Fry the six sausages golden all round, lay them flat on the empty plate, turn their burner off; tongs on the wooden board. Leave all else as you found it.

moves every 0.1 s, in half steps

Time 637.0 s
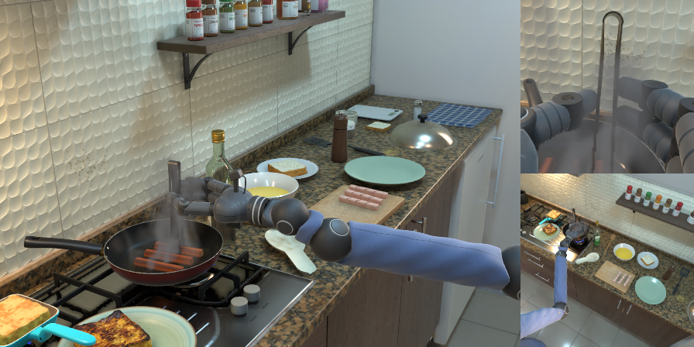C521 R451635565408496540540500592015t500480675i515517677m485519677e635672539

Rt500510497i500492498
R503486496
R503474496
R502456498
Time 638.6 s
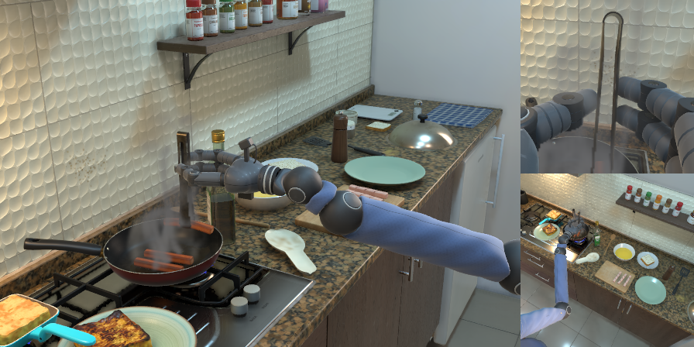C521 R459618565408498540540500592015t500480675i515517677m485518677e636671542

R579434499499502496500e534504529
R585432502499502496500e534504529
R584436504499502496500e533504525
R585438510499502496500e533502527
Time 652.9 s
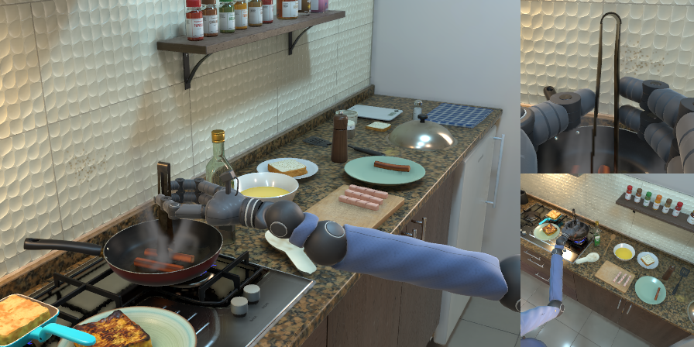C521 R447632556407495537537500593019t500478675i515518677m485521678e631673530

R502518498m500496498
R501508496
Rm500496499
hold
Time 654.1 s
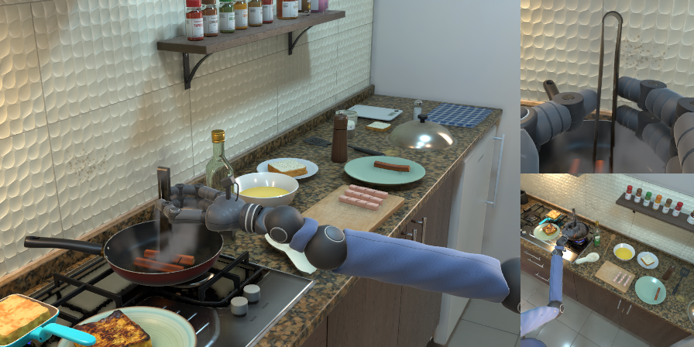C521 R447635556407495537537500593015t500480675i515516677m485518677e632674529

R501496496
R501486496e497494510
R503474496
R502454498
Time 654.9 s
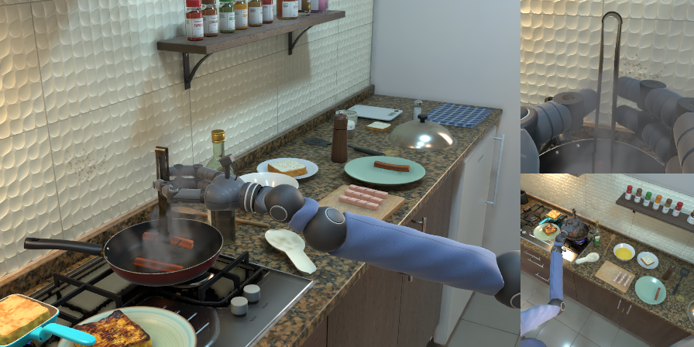C521 R447623556407496537537500593015t500480675i515516678m485518677e629671531

hold
hold
hold
hold
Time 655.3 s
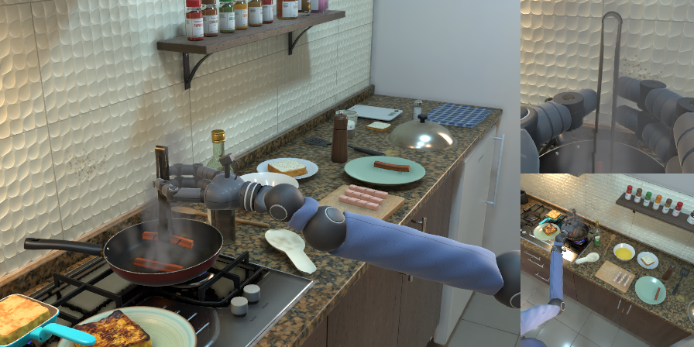C521 R447623556407495537537500593015t500480675i515516678m485518677e629671531

hold
R508482503e500494514
R514466512
R527440524
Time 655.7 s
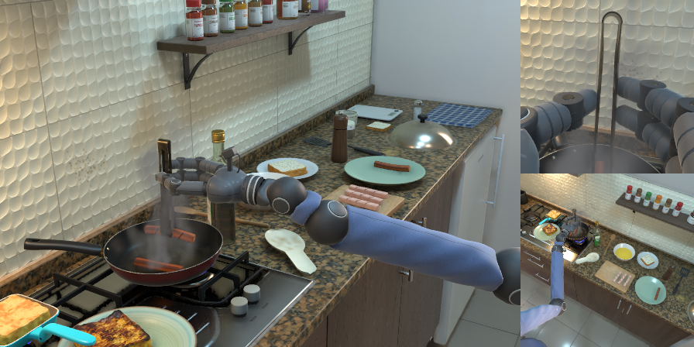C521 R448620557407495537537500593015t500480675i515516678m485518677e629671533

R536420531498502498500e502486531
R541404538499502496500e499480538
R543402540499502496500e496478540
R543402538e495476538
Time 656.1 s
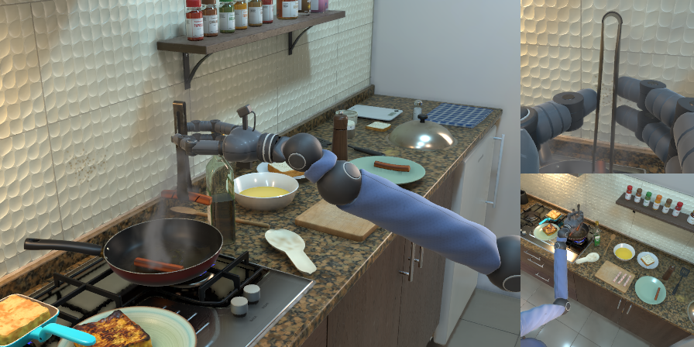C521 R456602566408498538538500592015t500480675i515516678m485518677e630667540

R541402538500502498500e491474535
R543402540499502496500e487472535
R543402540499502496500e485472532
R543402540498502498500e484470530
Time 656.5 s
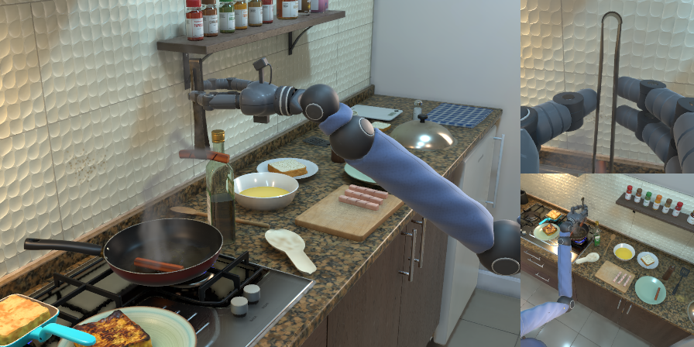C521 R467579576408501540540500592015t500480675i515516678m485518677e627662548

R545410541498502498500e486470526
R548420545500502498500e491476523
R552438550500502498500e497486520
R559454557500502498500e508496515
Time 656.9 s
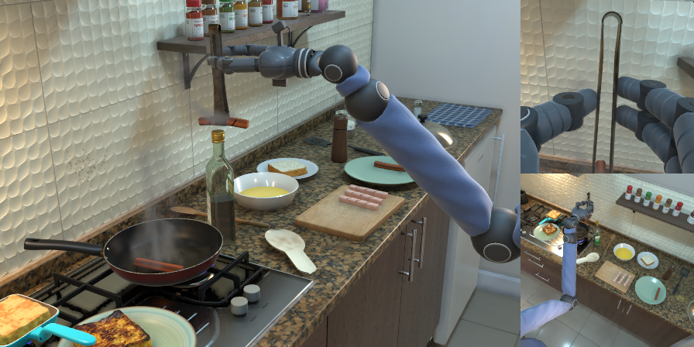C521 R477564587409503541541500591015t500480675i515516678m485518677e626657553

R562474561500502498500e516504512
R567494568500502500500e531516510
R570510574e539524509
R574516577500502500500e543524508
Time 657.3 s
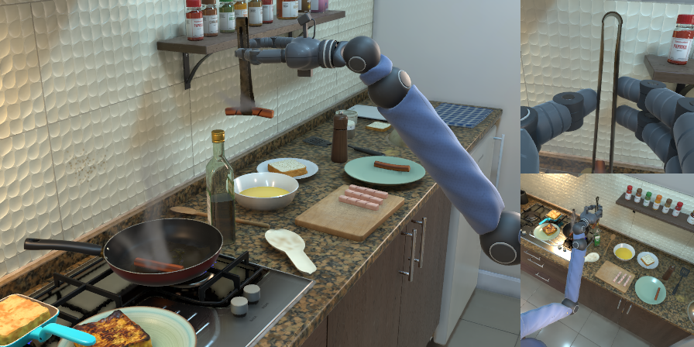C521 R492564603409503542542500591015t500480675i515516678m485518677e632660555

R574520577e545522510
R572520575500502500500e546520515
R574520575500504500500e548516519
R574522575e550514519
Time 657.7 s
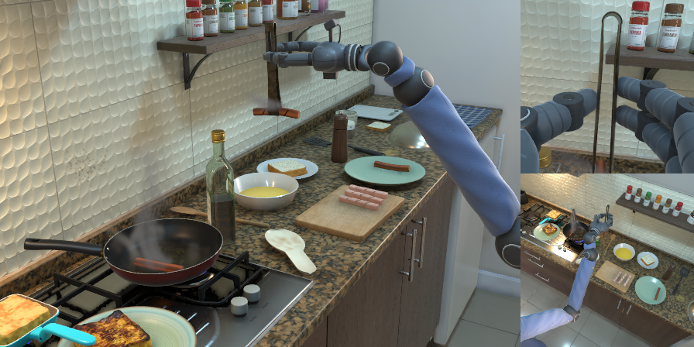C521 R506569618410503544544500590015t500480675i515516678m485518677e642665558

R572526575502502498500t500511496m500493498e554514522
R573530573e559512524
R573534573504502499500e563512525
R573538573505504497500e567512523
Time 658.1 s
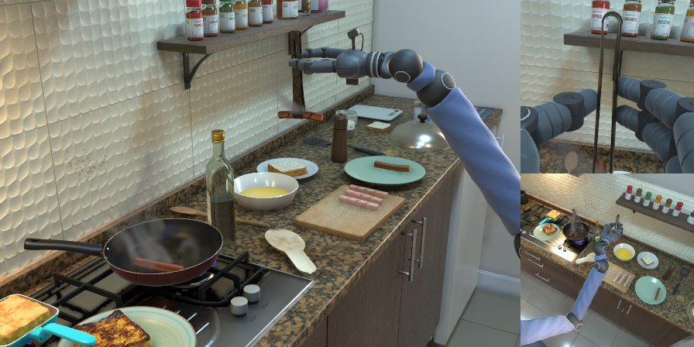C521 R521576635411503545545497589014t500481675i515516678m485518678e655668563

R571542570507504495500e570512522
R571540568506502497500e570510520
R571540568506502497500e568510518
R573542569506504497500e569508516
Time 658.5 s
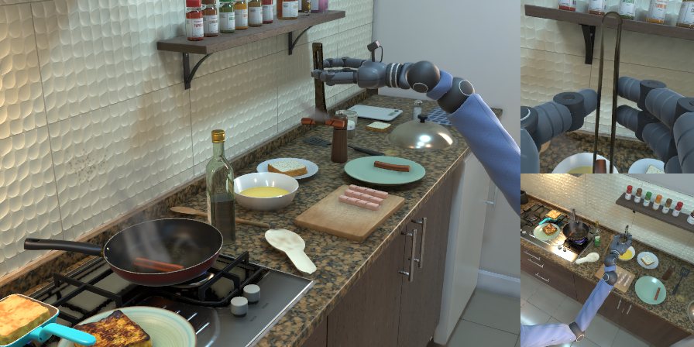C521 R539587653412503547547491588014t500481675i515516678m485518678e670670567

R571544568506504497500
R571544568506502497500
R571544568505502497500
R571544568504504499500
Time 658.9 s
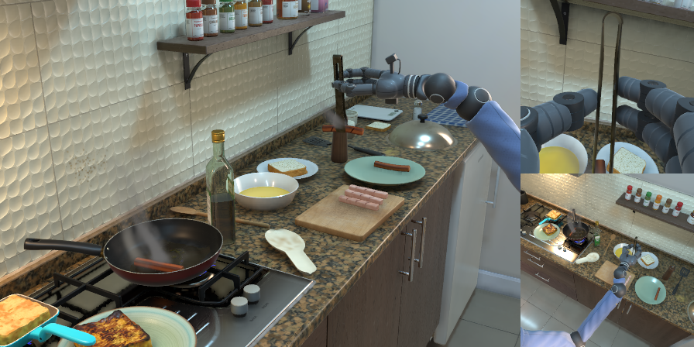C521 R554598669413503549548487587014t500481675i515516678m485518678e684672569

R570546566
R570548564500502502500
R570548564499502506500
R570550566497504506500
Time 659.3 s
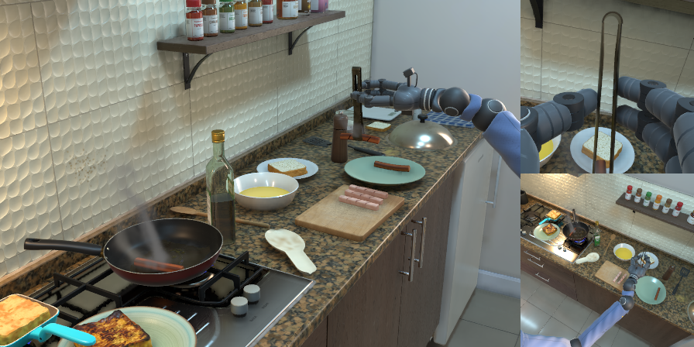C521 R569609684413501550549488586014t500481675i515516678m485518678e695673569

R568550564495504507500
R570552564495502507500
R570552564497502508500e533496507
R570552566497504508500
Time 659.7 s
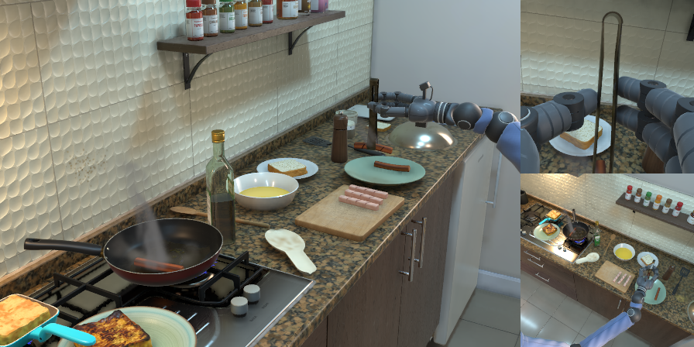C521 R583621699414498551551494586014t500481675i515516678m485518678e702674569

R568552564497504508500
R564552561495502505500
R562554559495502505500
R549556543497502506500
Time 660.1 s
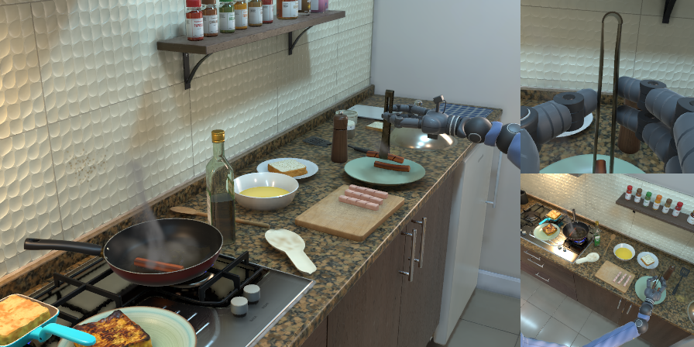C521 R597633713415495552552499585014t500481675i515516678m485519678e707673570

R529556524
R513548510
R507536505
R506522503
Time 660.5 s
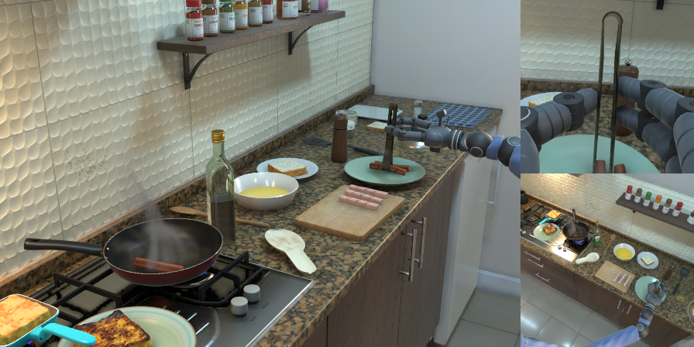C521 R600644717415495552552500585014t500481675i515516678m485519678e708673569

R506510503t500508497i500493498m500494498
R504502501t500503499i500498499m500498499
R502498498500500500500t500499500i500501500m500501500
Rt500498500i500502500m500502500
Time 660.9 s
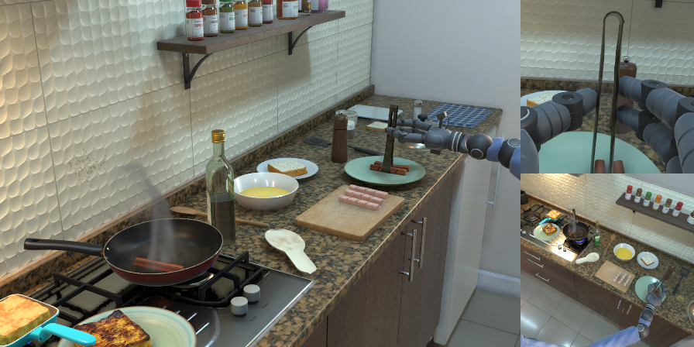C521 R600645717415495552552500585018t500478676i515518678m485520678e708673570

Rm500502500
hold
hold
Ri500498499
Rt500503499
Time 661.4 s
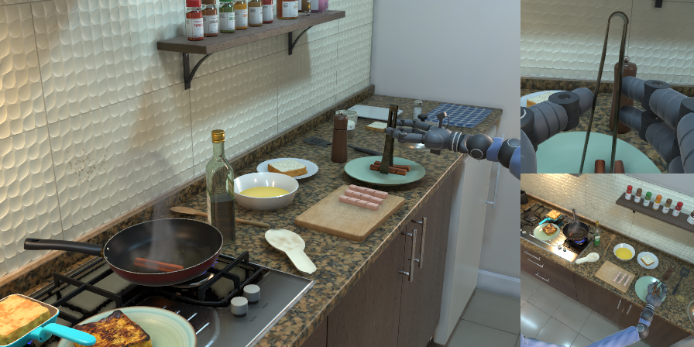C521 R600645717415495552552500585024t500476676i515521678m485522678e708673570

R500488498m500498499
R503476496t500504498
R505458495i500497499
R511442491t500505498i500496498m500497499
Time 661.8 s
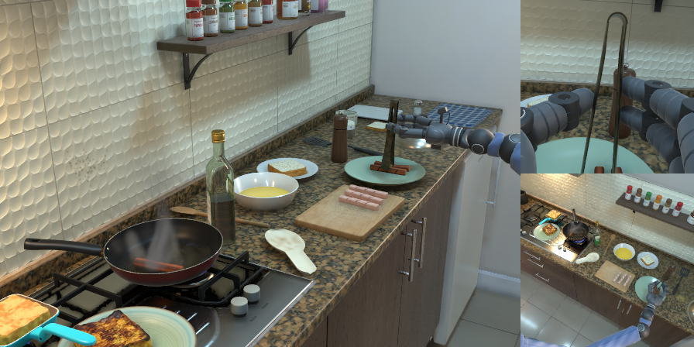C521 R601640717415495552553500585023t500476676i515521678m485523678e708673570

R529436482
R543440470i500496498m500497499
R543452470t500505499i500496499m500496499
R531466480t500501500i500498500m500498500
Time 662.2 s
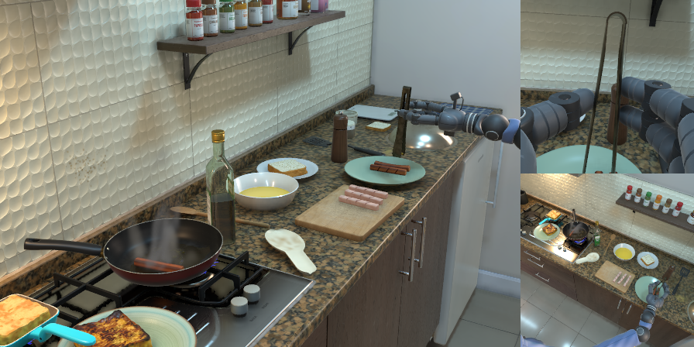C521 R609629712415495553553500585022t500477675i515520677m485522678e713673569

R516484488t500503499i500496499m500496499
Rt500506498i500494498m500495498
Rt500506498i500495498m500495498
R500494498i500496499m500496499
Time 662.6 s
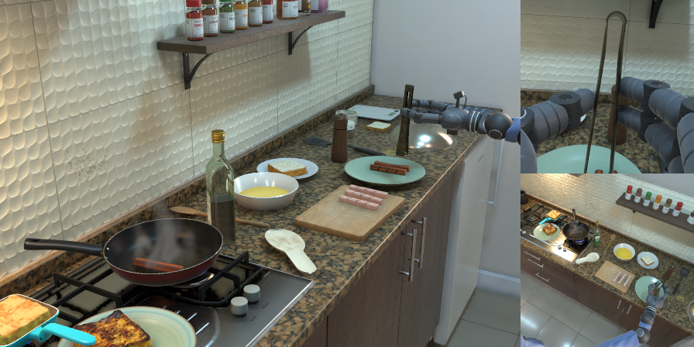C521 R610628711415495552552500585020t500478675i515519677m485521677e715673569

Rt500504499m500498500
Rt500503499
R501494496
R501494496t500502500i500498500m500498500
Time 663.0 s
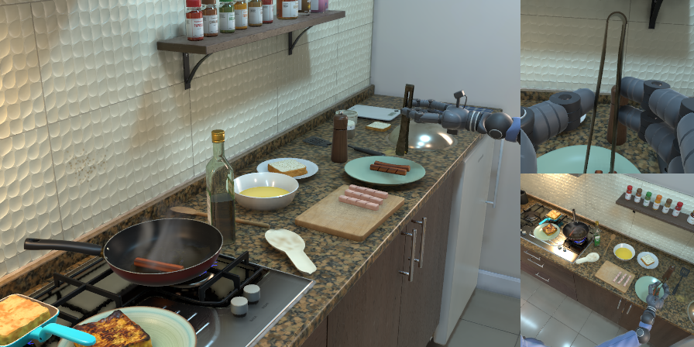C521 R610628711415495552552500585021t500477675i515520678m485521678e715673569

Rt500501500m500499500
hold
Ri500498499
Rt500501500m500499500
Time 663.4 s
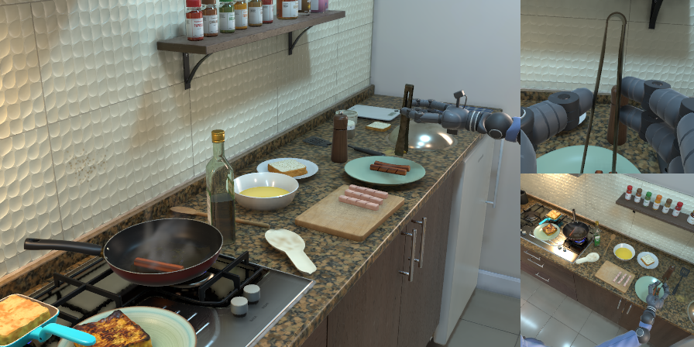C521 R610628711415495552552500585024t500476676i515520678m485522678e715673569

R497494492i500499500
R489492480t500501500
R471490462502500498500
R454490441503500494500m500499499
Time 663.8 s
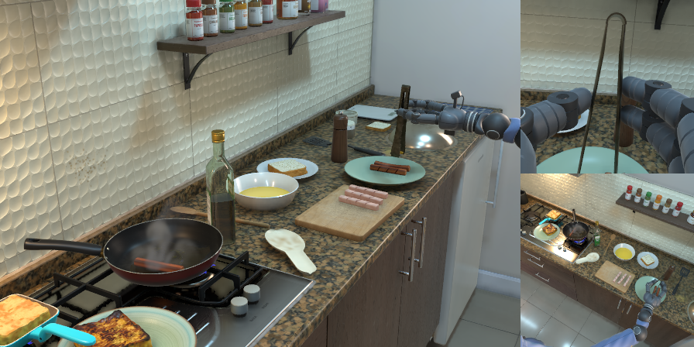C521 R605627706415495552552498585026t500474677i515522679m485524679e713675567

R442486425505498493500t500502499e489518474
R435486416505498495500i500499499e488520472
R433484416505498495500e482520471
R431486416505498495500t500505499i500497499m500496499
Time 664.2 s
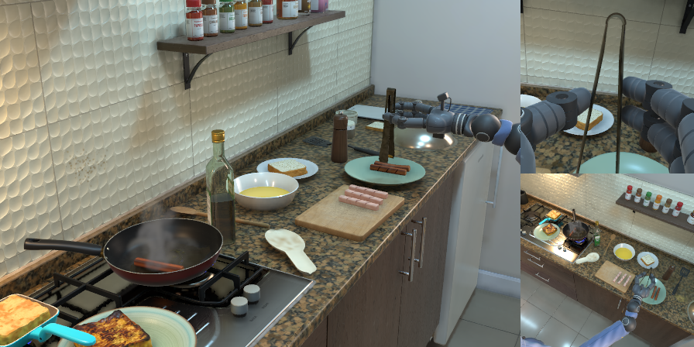C521 R593625691414498552552494585028t500473677i515522679m485525678e710680560

R431484416505498493500t500508497i500494498m500494498
R433486414505498493500t500511497i500492498m500491498
R435484416505498495500
R433486416503496494500t500506498i500494498m500495499
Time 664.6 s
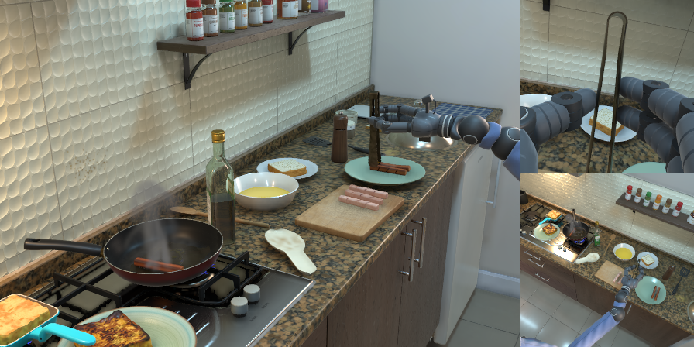C521 R576623670414501551550488586017t500479675i515519678m485519677e704684553

R431486416t500503499i500496499m500498500
R433488416500498498500t500501500i500498499m500499500
R433486414t500501500m500501500
R433484414498498500500t500501500i500499500
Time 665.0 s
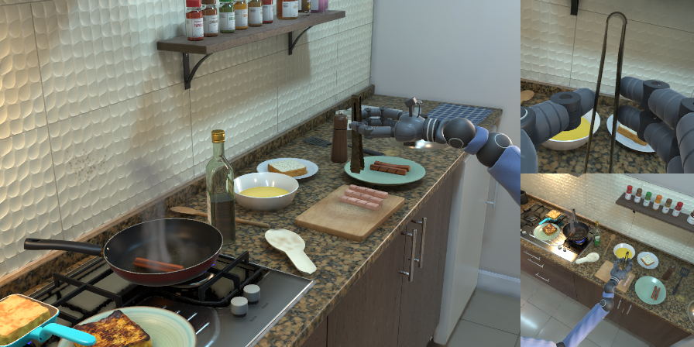C521 R561621652413503550549487586021t500477676i515519678m485521678e696688545

R435484416496496501500t500501500i500499500
R435486414494496503500t500501500m500499500
R435484414493498505500t500501500
R433484414494498503500
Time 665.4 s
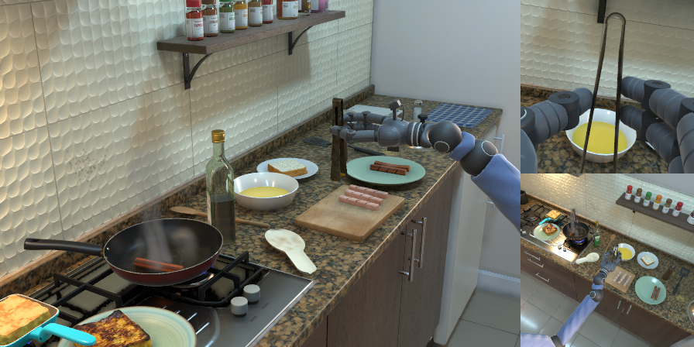C521 R547619634412503548548493587025t500475677i515521678m485523679e685691535

R435484414494498503500t500502499i500499499e452508455
R435486414495498505500t500502499e450508451
R435486412495498505500e447508446
R435486414495498503500e447504446
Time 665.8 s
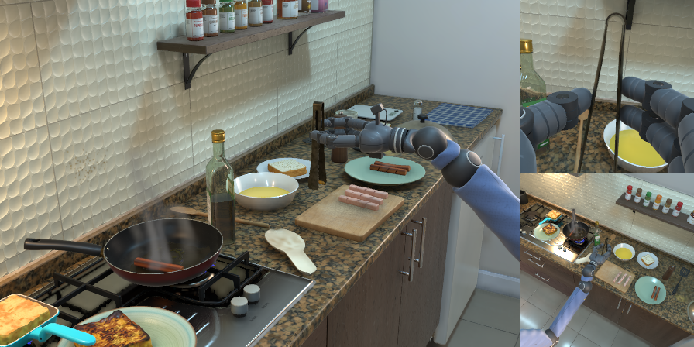C521 R533616616412503547547498588026t500474677i515521678m485523679e674693524

R435486414496498501500i500498500m500498499e447500446
R435486414498498502500e449498444
R437488415e451498445
R437486415e451496447
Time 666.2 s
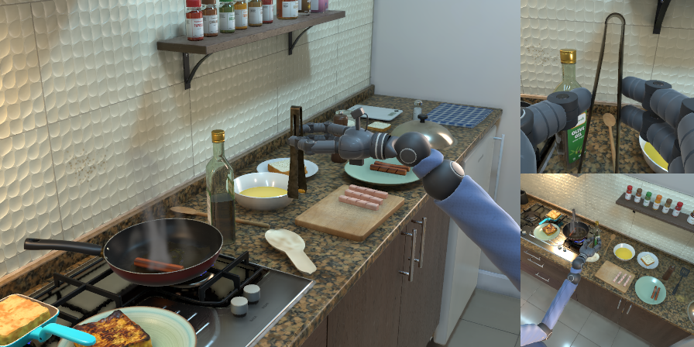C521 R518614598411503546546500589027t500474677i515521679m485524679e662693511

R435486412500498500500
R435488412
R435488412500498500500
R435486412t500504499
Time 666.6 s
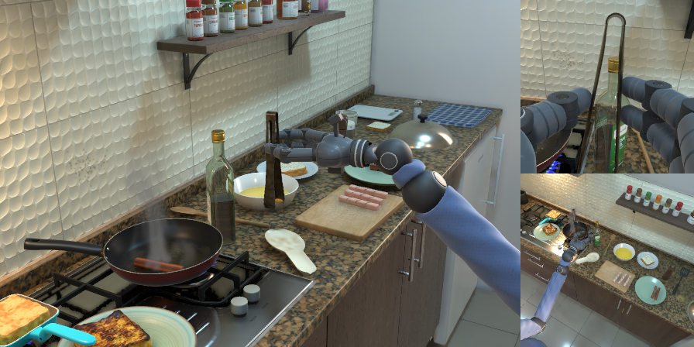C521 R504612579410503544544500590027t500474677i515521679m485524678e652691499

R435486414
R437488415500498500500e457484458
R435486412e462484470
R437484415500498500500t500503499e471486506
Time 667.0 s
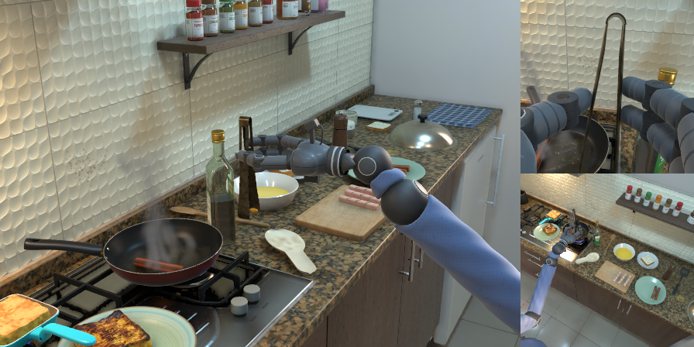C521 R491610563410503544544500590026t500474677i515521679m485524678e643688489

R437490413500498500500e473486506
R439494413500498502500e468484481
R445506414503498505500t500502499e483492492
R453526415505498509500e508504515
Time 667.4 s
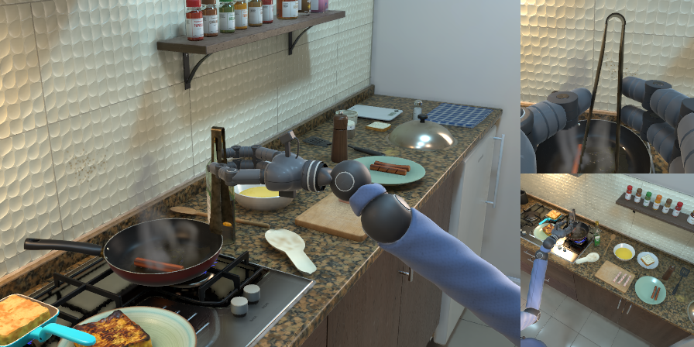C521 R477611543409500542542500591027t500474677i515521679m485524678e638685488

R467536433505498511500t500503499e517508506
R481530451505498511500t500505499i500497499m500496499e516508490
R491518466t500507498i500496499m500495499e509506491
R498506486t500507498i500495499e502502498
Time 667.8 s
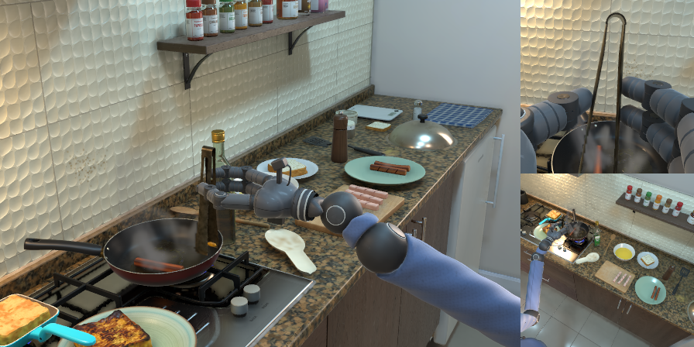C521 R473617534409494542542500591024t500475677i515521678m485523678e641687487

hold
R500496498t500503499i500497499m500497499
Ri500498499m500498499
Rt500502500m500499500
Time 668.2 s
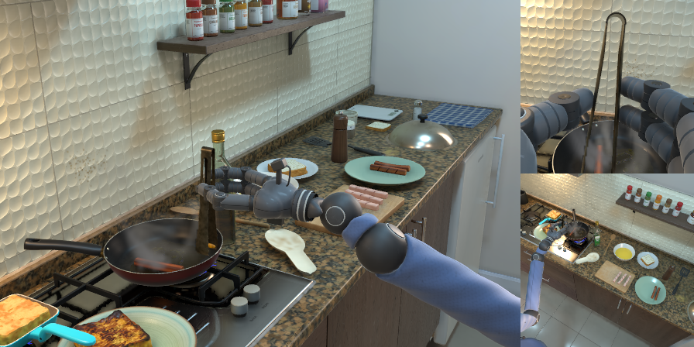C521 R472617534409494541542500591023t500476676i515520678m485522678e641687487

Rt500501500
R502498498i500498500
Ri500499499
hold
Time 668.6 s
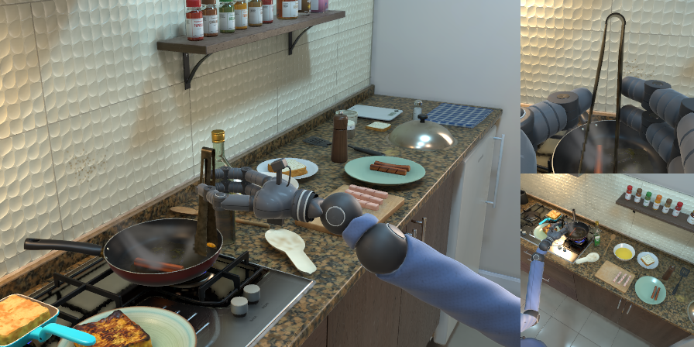C521 R472618534409494541541500591026t500474677i515521678m485523679e641687487

Ri500498499
hold
R498496498t500502499i500498500
R490500503
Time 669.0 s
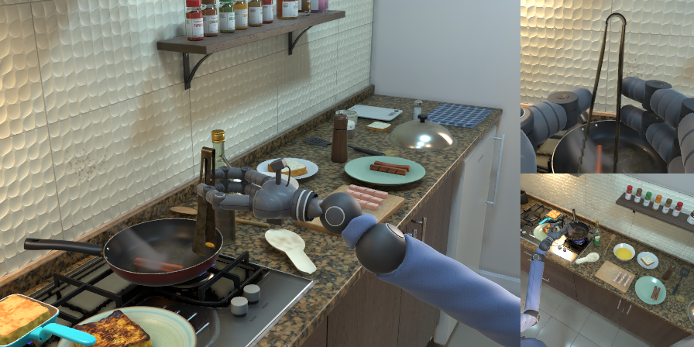C521 R472618534409494541541500591026t500474677i515521678m485523679e641687487

R479504507
R459510517500498500500m500498499
R440518526
R429522531500498498500t500504499e455472534
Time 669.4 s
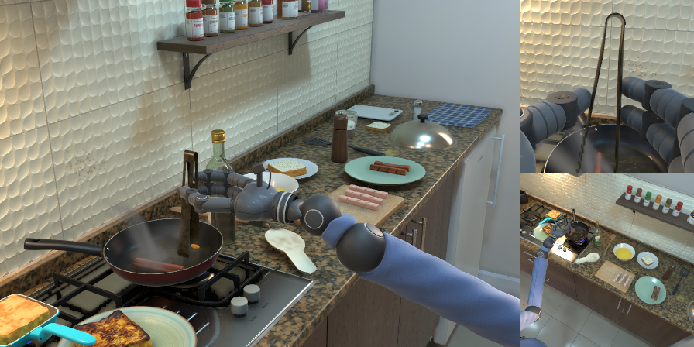C521 R461621539409494541541500591027t500474677i515521679m485524679e636684490

R427520530500496498500t500505499i500497499m500497499e450470538
R429520531498496498500t500506499m500496499e451468534
R431522529i500496499
R451524519500498498500t500504499i500497499
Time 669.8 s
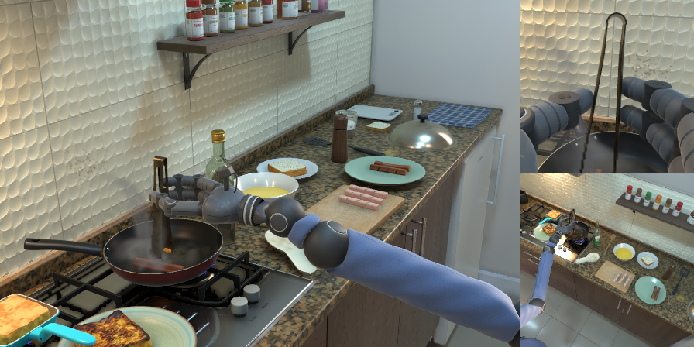C521 R446626546408496539539500592024t500476677i515521678m485523678e626677496

R470528510500498498500t500502499
R488532502m500498499
R498528498
R503522496i500498500
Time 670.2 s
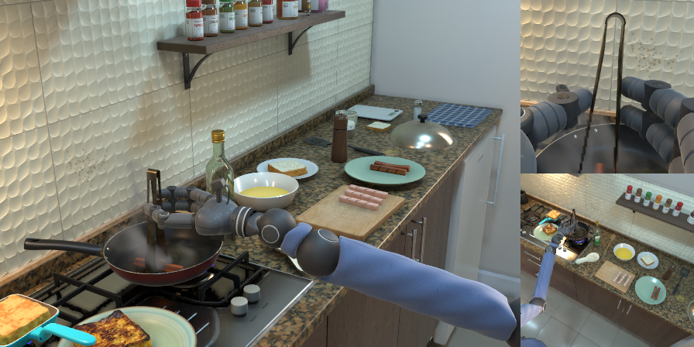C521 R443634547408496539539500592025t500475677i515521678m485523678e624677497

R500512498t500502500m500498500
hold
Ri500498499
Rt500505498m500497499
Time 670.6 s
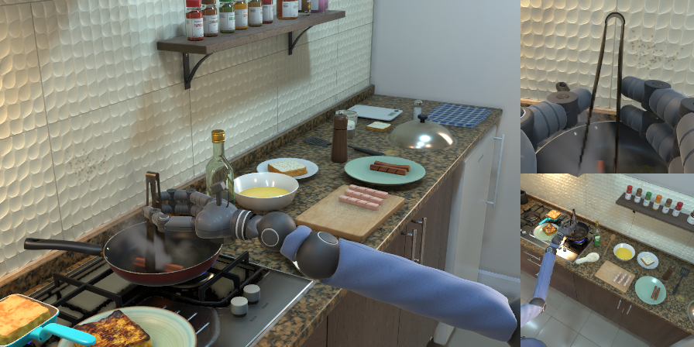C521 R443635548408496539539500592026t500474677i515521679m485523679e625677497

Rt500509497i500494498m500494498
Rt500514495i500491497m500490497
Rt500515495i500489496m500488497
R503498496
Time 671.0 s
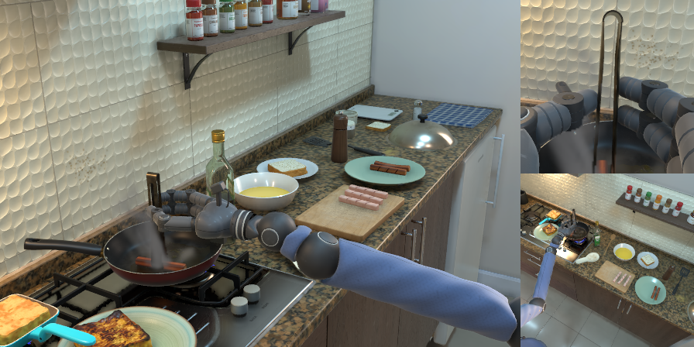C521 R443635548408497539539500592016t500481675i515517677m485520678e625677497

Ri500490497m500490497
hold
hold
R501496496
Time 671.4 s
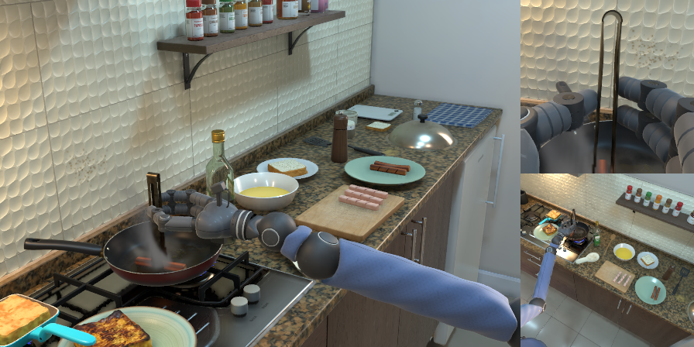C521 R443635548408497539539500592015t500481675i515517678m485519678e625677497

R501488496
R500474498
R502454498e486490510
R503442496
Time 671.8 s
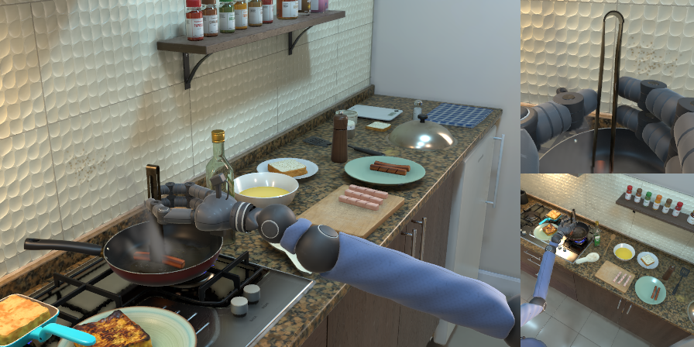C521 R443629547408497539539500592015t500481675i515517678m485519678e624676497

R503448496
R500464498
R500484498
hold
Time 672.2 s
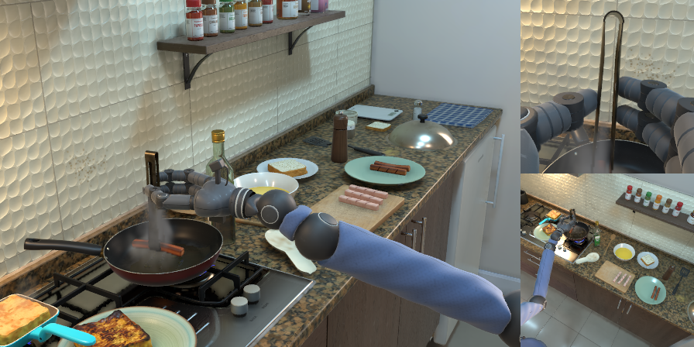C521 R443623547408497539539500592015t500481675i515517678m485519678e621674498

hold
hold
hold
R507482505
R516466514
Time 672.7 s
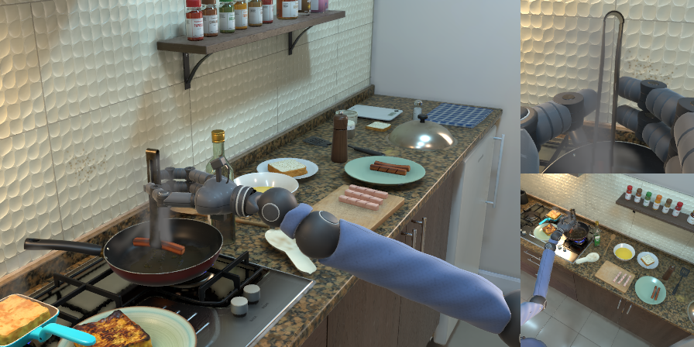C521 R443622548408497539539500592015t500481675i515517678m485519678e621674498

R528444530498500498500
R537426541e493490533
R542412548500502498500e490486541
R543412550499502496500e487484539
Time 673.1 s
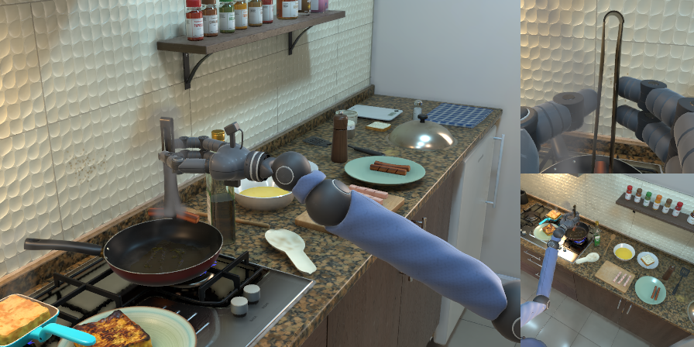C521 R452606558408499540540500592015t500481675i515517678m485519678e621673504

R543410550499502496500e483482538
R543408550e483478538
R543408550500502498500e481476538
R543408550498502498500e478472539
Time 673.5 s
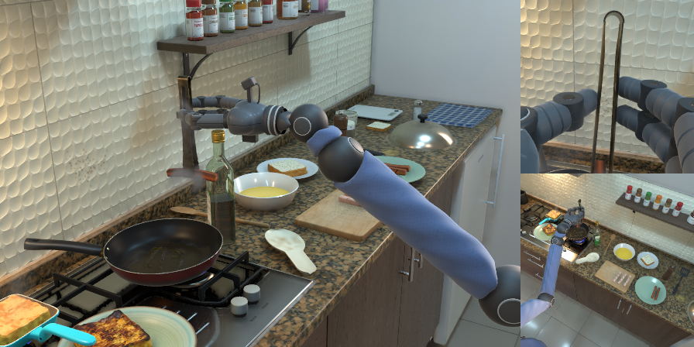C521 R461587570409501541541500591015t500481675i515517678m485519678e618669512

R543408550498502498500e474470541
R544410548498502498500e474468539
R547416553498502498500
R547426553500502498500
